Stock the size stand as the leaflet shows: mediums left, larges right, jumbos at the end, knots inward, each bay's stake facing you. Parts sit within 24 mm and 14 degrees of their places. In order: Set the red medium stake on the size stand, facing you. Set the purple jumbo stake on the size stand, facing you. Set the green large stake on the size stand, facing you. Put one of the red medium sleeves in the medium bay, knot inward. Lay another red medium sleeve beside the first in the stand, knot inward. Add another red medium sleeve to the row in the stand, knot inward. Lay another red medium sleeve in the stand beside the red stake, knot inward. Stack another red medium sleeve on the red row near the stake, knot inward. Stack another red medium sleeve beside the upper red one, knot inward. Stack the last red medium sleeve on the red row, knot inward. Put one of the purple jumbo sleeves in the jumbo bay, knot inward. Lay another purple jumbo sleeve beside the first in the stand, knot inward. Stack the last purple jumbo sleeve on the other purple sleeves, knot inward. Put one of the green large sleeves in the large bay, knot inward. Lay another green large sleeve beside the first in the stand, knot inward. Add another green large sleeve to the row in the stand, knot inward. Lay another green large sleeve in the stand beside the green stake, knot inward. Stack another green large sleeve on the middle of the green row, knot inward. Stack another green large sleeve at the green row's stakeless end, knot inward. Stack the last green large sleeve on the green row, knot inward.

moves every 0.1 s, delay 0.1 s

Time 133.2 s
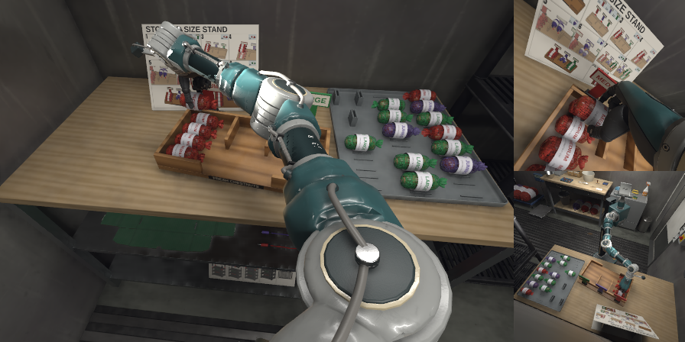C548 R448606428499600495524505597033t515514624i515578625m506545563r490543556l478541551e507565351 E445548

hold
hold
hold
R500505498
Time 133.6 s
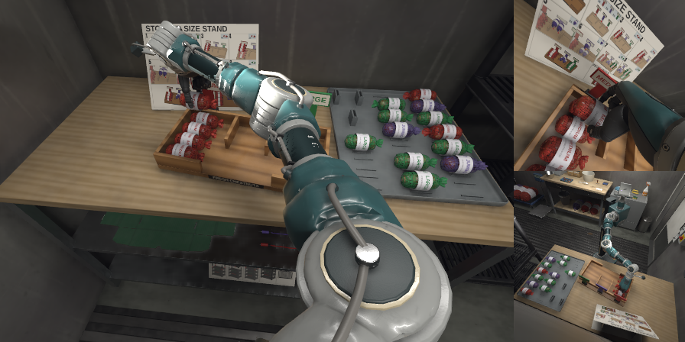C548 R448606428499600495524505597033t515514624i515578625m506545563r490543556l478541551e507565351 E445548

R499512498500500499500
R499520498500500498500
R499523498
R500520498
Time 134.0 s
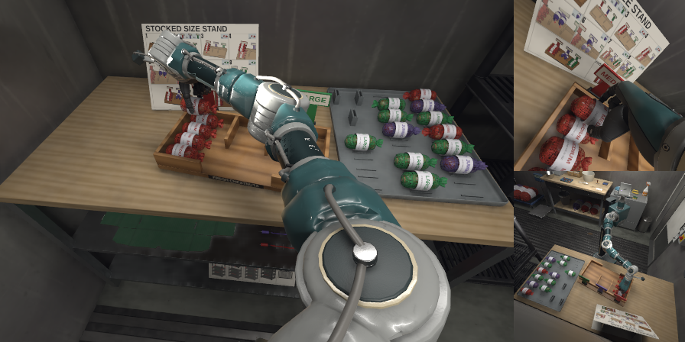C548 R448614428501600495524505597033t515514624i515578625m506545563r490543556l478541551e506568351 E445548

R500514498t500513498i501486498
R501507498t500504500i500495500
R500503498t500499500i500501500
Rt500499500i500501500
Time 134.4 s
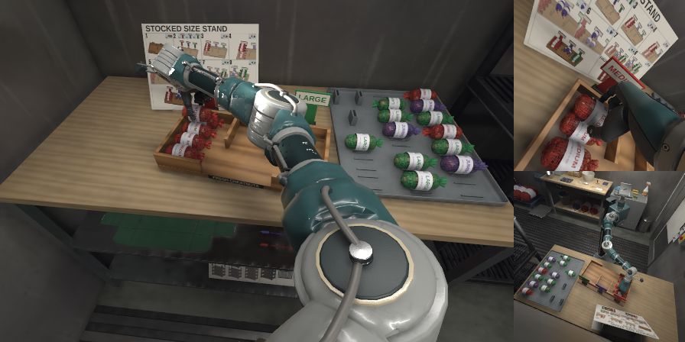C548 R447618428500600495524505597035t515512624i515579626m506545563r490543556l478541551e505570350 E445548

Rt500499500i500502500
Rt500499500i500502500
Rt500498500i500503500
R501499498
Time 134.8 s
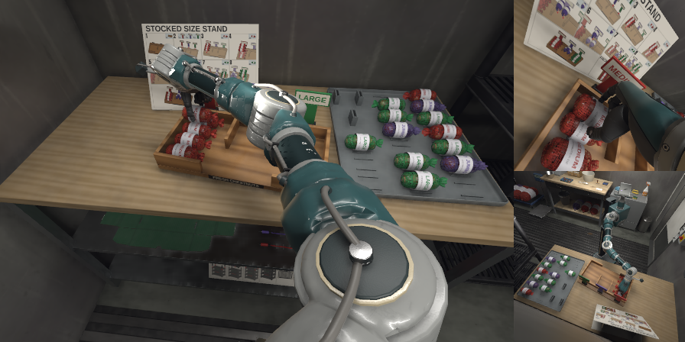C548 R447618428500600495524505597039t515510624i515582625m506545563r490543556l478541551e505570350 E445548

hold
Rm500499504r500499504l500500502
Rt500501500m500498507l500499503
R501498498m500498507r500498507l501497504
R501493499m500500506l501498505
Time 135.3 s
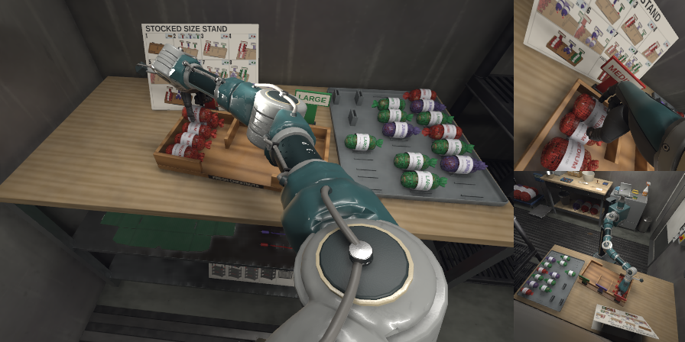C548 R447618428500600495524505597038t515510624i515583625m506543569r490541561l478540554e505570350 E445548

R501487499m500501504r500501503l500500503
R503477499m500501503r500500502l500501503
R507468500500499500500t500498500i500502500r500500502l500500502
R514456500r500499502
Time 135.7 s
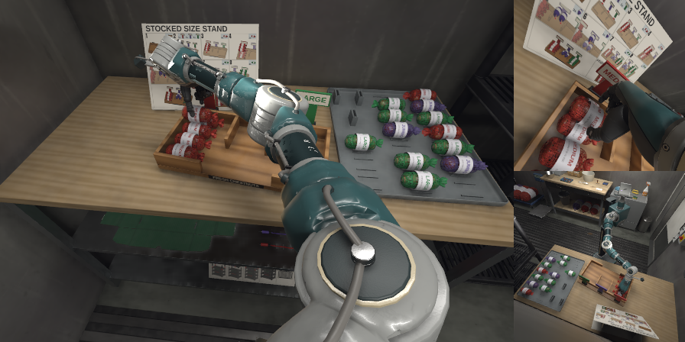C548 R449610428501600495524505597039t515510624i515583625m506544574r490541565l478539559e507567351 E445548

R521450500e516481504
R530448501e523478504
R538452501501499500500
R545460501501498500500
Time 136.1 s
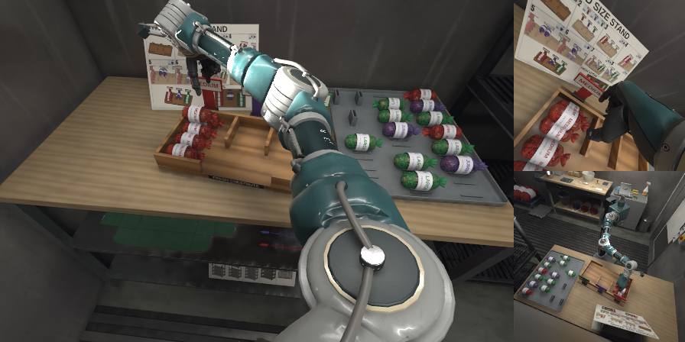C548 R460590429500600495523504597041t515509624i515585625m506544574r490541566l478539559e516559353 E445548

R550469502
R556481502500498500500
R561490502500498500500
R565496502500498500500
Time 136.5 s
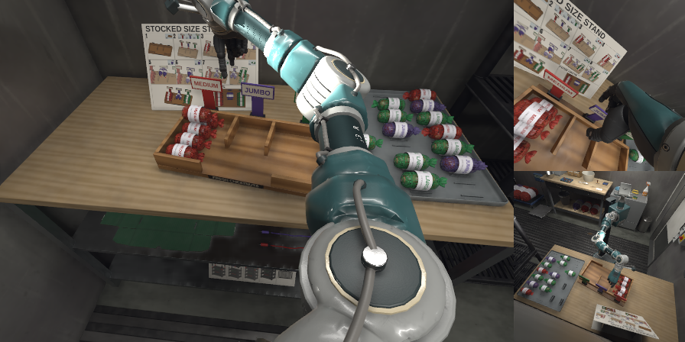C548 R482582431501600496520504598041t515509624i515585625m506544574r490541566l478539559e534557351 E445548

R566498502501498500500
R566499502501498500500
R566498503501498500500
R566498503500498500500
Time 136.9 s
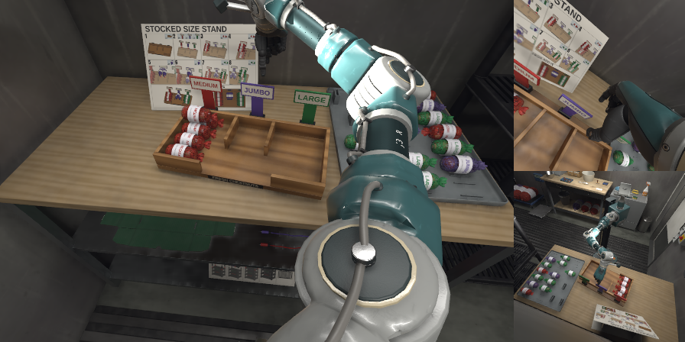C548 R508581432501600497517502599041t515509624i515585625m506544574r490541566l478539559e554554344 E445548

R566499503500498500500
R566500502501498500500
R566501502501498500500
R563506502501498501500
